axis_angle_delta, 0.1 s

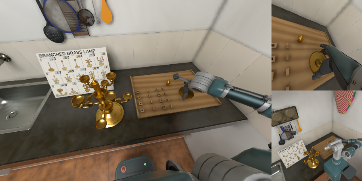R 438 -390 76, 1 1 -100, 77 -63 0, 96, tips 1 3 125, 25 133 108, 3 112 126, -15 111 120, -30 124 85. Base. Head -10 50. Camera 127 -20 543, 63 -11 -77, -18 -98 0

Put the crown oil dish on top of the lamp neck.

position: 1.7 4.5 4.9; rotation: -0.28 0.08 0.96 1.6; gripper: 9.0; thumb: -0.1 1.6 0.2; index: 0.0 0.0 0.0; middle: 0.1 -0.8 0.1; ring: 0.1 -0.7 0.2; little: 0.0 0.0 0.0
base: 0.0 0.0 0.0
